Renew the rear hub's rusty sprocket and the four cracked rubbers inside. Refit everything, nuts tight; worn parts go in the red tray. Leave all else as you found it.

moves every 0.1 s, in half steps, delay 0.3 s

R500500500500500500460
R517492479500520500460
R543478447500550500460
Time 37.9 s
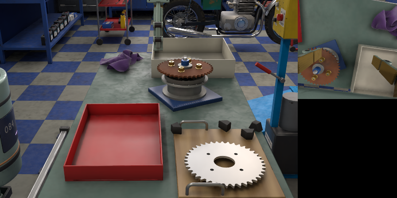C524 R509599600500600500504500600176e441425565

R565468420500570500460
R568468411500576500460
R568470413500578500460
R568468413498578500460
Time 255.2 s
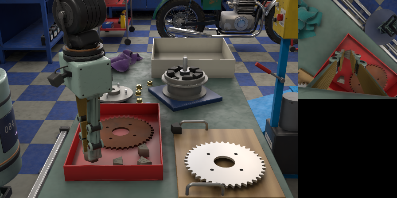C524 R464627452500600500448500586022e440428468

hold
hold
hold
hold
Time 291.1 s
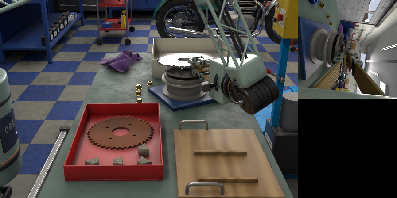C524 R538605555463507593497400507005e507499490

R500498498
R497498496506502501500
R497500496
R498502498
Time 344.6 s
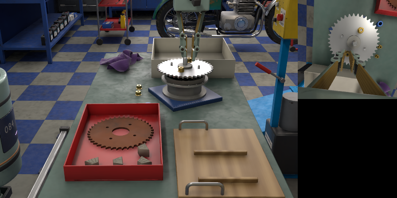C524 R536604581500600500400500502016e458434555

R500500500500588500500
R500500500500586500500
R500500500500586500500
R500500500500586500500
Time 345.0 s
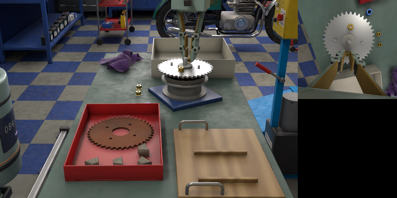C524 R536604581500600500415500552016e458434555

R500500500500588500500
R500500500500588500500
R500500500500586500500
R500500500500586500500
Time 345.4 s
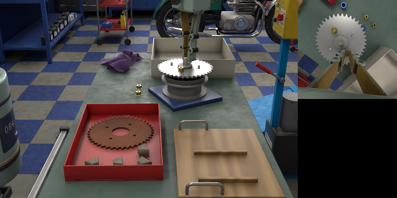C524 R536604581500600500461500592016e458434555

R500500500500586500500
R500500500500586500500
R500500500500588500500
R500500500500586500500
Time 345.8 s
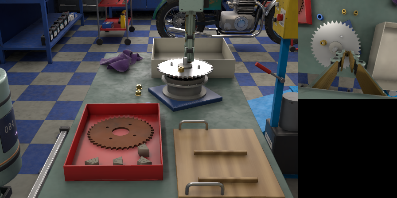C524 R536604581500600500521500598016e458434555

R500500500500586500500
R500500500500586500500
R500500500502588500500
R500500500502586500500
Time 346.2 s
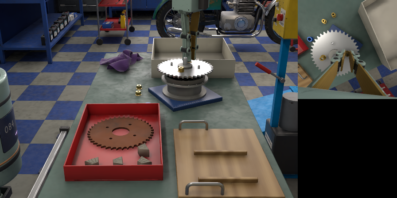C524 R536604581500600500574500567016e458434555

R500500500500586500500
R500500500500588500500
R500500500500588500500
R500500500500586500500
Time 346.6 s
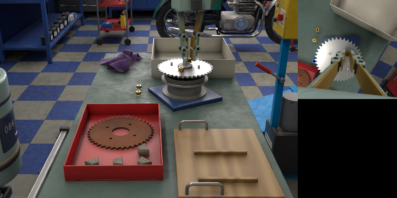C524 R536604581500600500599500511016e458434555

R500500500500586500500
R500500500500586500500
R500500500500586500500
R500500500500580500510
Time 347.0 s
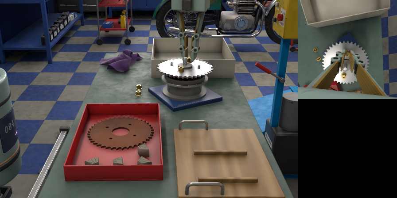C524 R536604581500600500587500451016e458434555

R500500500500552500509
hold
hold
R500500500500494500500
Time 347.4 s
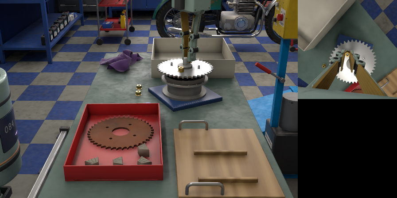C524 R536604581500600500551500414017e459435555

R500500500500466500500
R500500500500434500500
R500500500500416500500
R500500500500412500500
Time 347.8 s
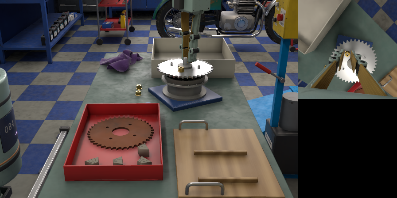C524 R536604581500600500557500418025e459435555

R500500500500412500500
R500500500500414500500
R500500500500414500500
R502500500500414500500
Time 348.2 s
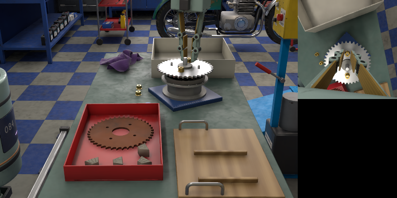C524 R536604581500600500594500465025e458434555

R502500500500412500500
R500500500500412500500
R500498500500414500500
R500498500500414500500
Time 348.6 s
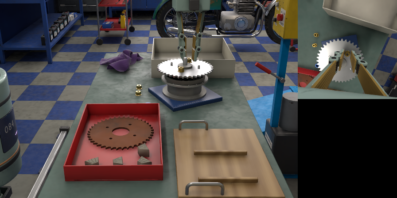C524 R536604581500600500596500526025e458434555

R500500500500414500500
R500500500500414500500
R500500500500414500500
R500500500500412500500
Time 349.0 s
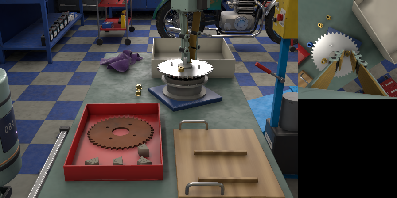C524 R536604581500600500563500577025e458434555

R500500500500412500500
R500500500500414500500
R500500500500414500500
R500500500500414500500
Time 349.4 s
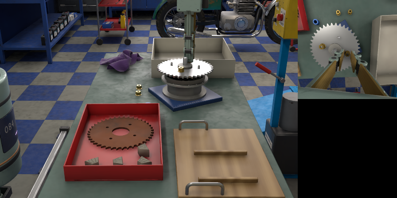C524 R536604581500600500506500600025e458434555

R500500500498414500500
R500500500498414500500
R500500500500414500500
R500500500500414500500
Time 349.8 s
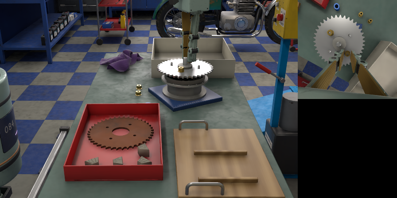C524 R536604581500600500454500589025e458434555

R500498500500414500500
R500500502500414500500
R500500500500418500484
R500500500500446500500
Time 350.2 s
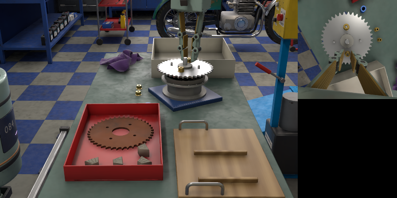C524 R536604581500600500408500538025e458434555

hold
hold
hold
R500500500500500500493
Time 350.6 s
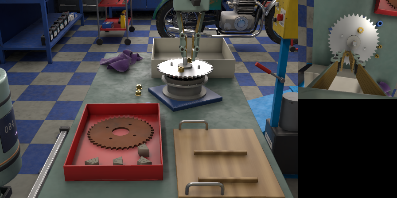C524 R536604581500600500400500500016e458434555

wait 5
R500500500500536500500
R500500500500570500500
R500500500500586500500
R500500500500586500500
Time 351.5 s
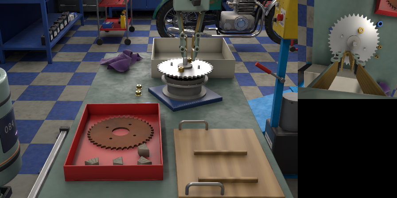C524 R536604581500600500400500502016e458434555

R500500500500586500500
R500500500500586500500
R500500500500588500500
R500500500500588500500
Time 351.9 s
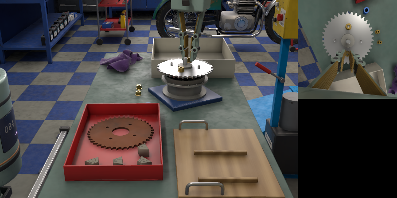C524 R536604581500600500419500558016e458434555

R500500500500586500500
R500500500500586500500
R500500500500588500500
R500500500500588500500
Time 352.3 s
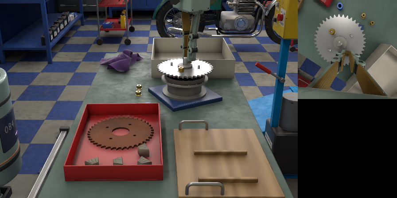C524 R536604581500600500468500595016e458434555

R500500500500586500500
R500500500500586500500
R500500500500586500500
R500500500500588500500
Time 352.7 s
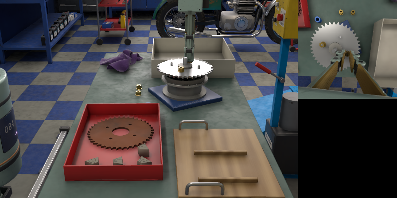C524 R536604581500600500529500596016e458434555

R500500500500588500500
R500500500500586500500
R500500500500586500500
R500500500500586500500
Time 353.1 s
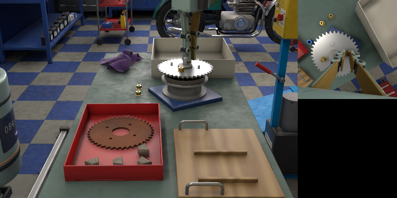C524 R536604581500600500580500561016e458434555

R500500500500588500500
R500500500500586500500
R500500500500586500500
R500500500500586500500
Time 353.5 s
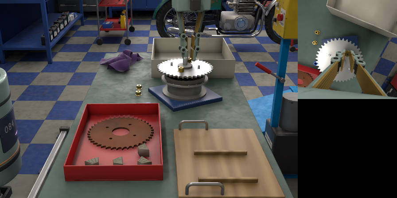C524 R536604581500600500600500503016e459434555

R500500500500586500500
R500500500500586500500
R500500500500582500510
R500500500500554500509
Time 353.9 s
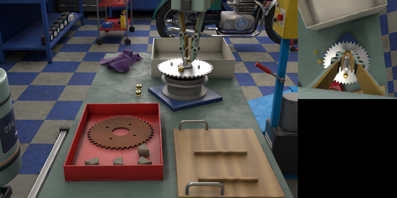C524 R536604581500600500587500451016e459434555

hold
hold
R500500500500492500500
R500500500500464500500
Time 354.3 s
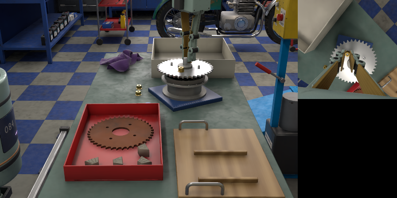C524 R536604581500600500549500413021e459434555

R500500500500434500500
R500500500500416500500
R500500500500412500500
R500500500500412500500
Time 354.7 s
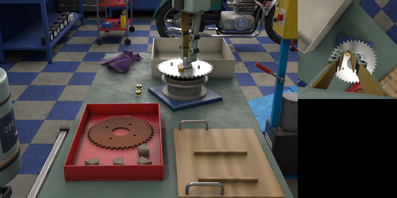C524 R536604581500600500563500422025e459434555

R500500500500412500500
R500500500500412500500
R500500500500414500500
R500500500500414500500
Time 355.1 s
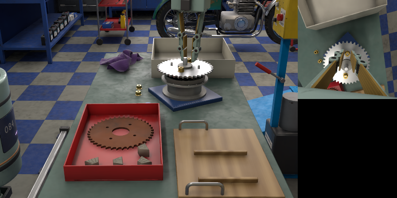C524 R536604581500600500594500466025e459434555

R500498500500412500500
R500498500500412500500
R500500500500414500500
R502500500500414500500
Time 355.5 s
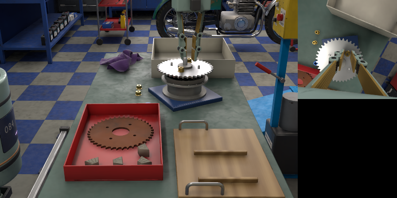C524 R536604581500600500594500534025e458434555

R502500500500414500500
R500500500500414500500
R500500500500412500500
R500500500500412500500
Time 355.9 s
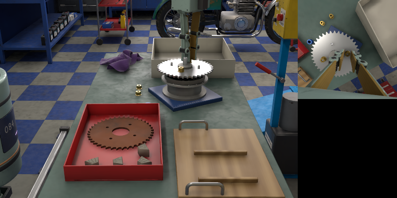C524 R536604581500600500562500578025e458434555

R500500500500414500500
R500500500500414500500
R500500500500412500500
R500500500500414500500
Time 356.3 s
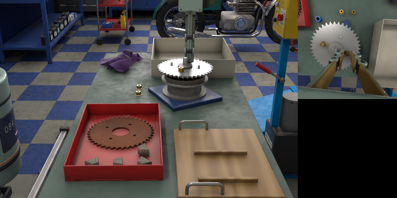C524 R536604581500600500497500600025e458434555

R500500500500414500500
R500500500500414500500
R500500500500412500500
R500500500500412500500
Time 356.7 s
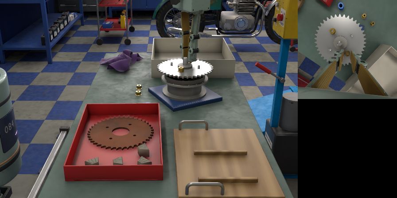C524 R536604581500600500440500580025e458434555

R500500500500414500500
R500500500500414500500
R500500500500414500500
R500500500500412500500
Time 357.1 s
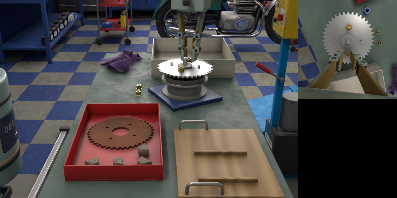C524 R536604581500600500407500537025e458434555

R500498500500412500500
R500498500500412500500
R500500500500414500500
R500500500500414500500
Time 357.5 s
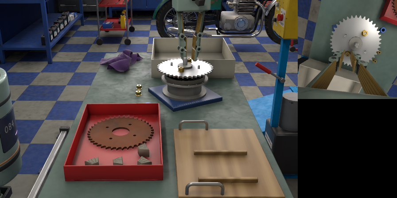C524 R536604581500600500405500468025e458434555

R500500500500428500484
R500500500500462500500
hold
R500500500500500500500
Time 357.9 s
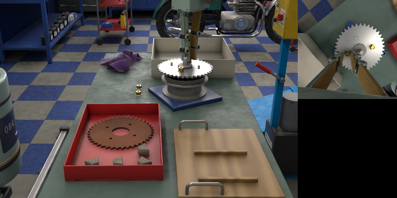C524 R536604581500600500441500419025e458434555

hold
hold
R500500500500516500493
R500500500500548500500
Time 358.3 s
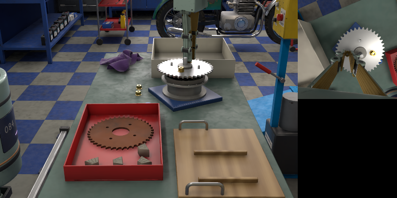C524 R536604581500600500450500414016e458434555

R500500500500574500500
R500500500500586500500
R500500500500586500500
R500500500500586500500
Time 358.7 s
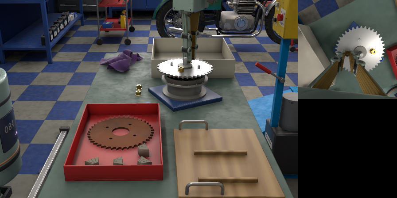C524 R536604581500600500438500422016e458434555

R500500500500586500500
R500500500500586500500
R500500500500586498500
R500500500500586498500
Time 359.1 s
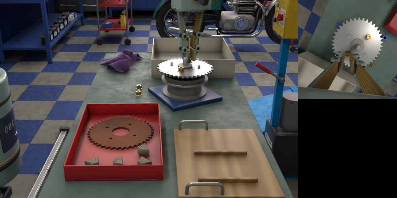C524 R536604581500600500402500479016e459434555

R500500500500588500500
R500500500500586500500
R502500500500586500500
R500500500500586500500
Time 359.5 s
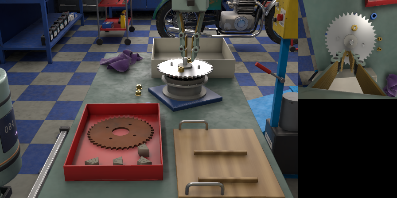C524 R536604581501600500408501539016e458434555

R502500500502586500500
R502500500502586500500
R502500500500586500500
R502500500500586500500
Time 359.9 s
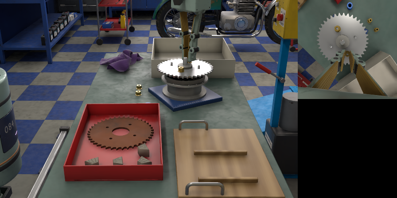C524 R536604581500600500448500585016e458434555

R502500500500586500500
R502500500500586498500
R502500500500586498500
R502500500500586498500
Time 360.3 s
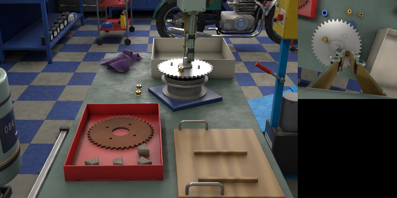C524 R536604581500600500507500600016e459435555

R502500500502586500500
R502500500502586500500
R502500500500586500500
R500500500500586500500
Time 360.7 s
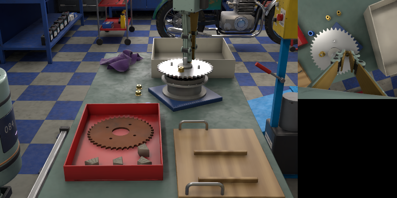C524 R536604581500600500557500582016e458434555

R500500500500586500500
R500500498500586500500
R500500498500588500500
R500500498500588500500
